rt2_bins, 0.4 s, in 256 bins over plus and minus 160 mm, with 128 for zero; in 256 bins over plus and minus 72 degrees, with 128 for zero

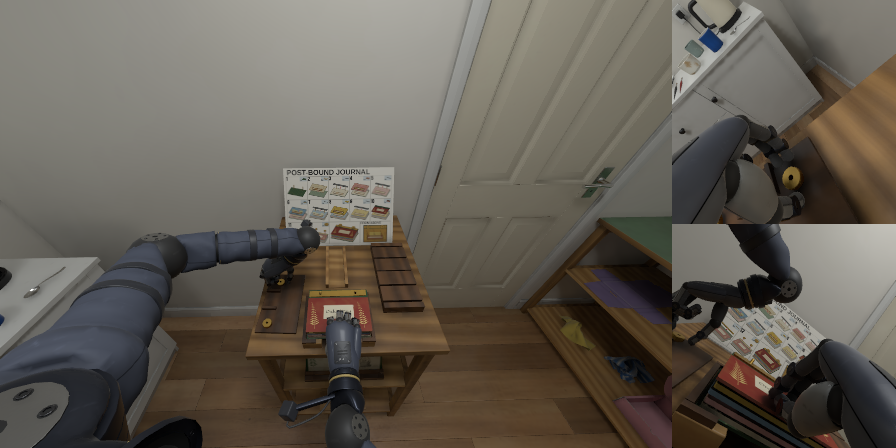R 398 121 77, 68 25 -69, 65 24 72, 0, tips 15 46 120, 23 53 126, 4 50 125, -12 50 121, -28 53 109. L 503 344 31, 0 0 -100, 27 -96 0, 36, tips 15 -21 124, 23 -72 126, 6 -72 125, -10 -40 66, -22 -39 60. Base. Camera 130 27 631, 74 25 -63, 32 -95 0

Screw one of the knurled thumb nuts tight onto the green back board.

0 128 128 128 128 128 128 255 128 130 129 127 127 128 128 128 128 128 128 128 128 128 128 128 128 123 128 128 128 161 128 128 128 128 128 128 128 128 128 128 128 128 128 128 128 128 128 128
